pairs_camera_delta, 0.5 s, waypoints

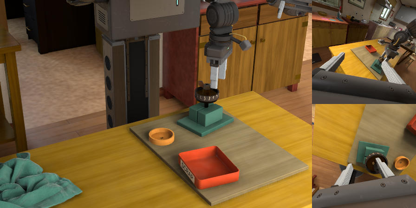R 192 -75 1607, -1 89 45, -41 41 -81, 68. L 458 -277 1669, -34 67 -66, -94 -24 23, 110. Base. Camera 812, 0 -89 -45

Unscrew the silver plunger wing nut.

R: position x=-30 y=-11 z=+21 rotation rx=+0.2 ry=+7.7 rz=+3.6 grip=-1 | L: position x=+0 y=-1 z=+1 rotation rx=-0.1 ry=+0.0 rz=+0.0 | base forward=+0 left=+0 turn_left=+0.0
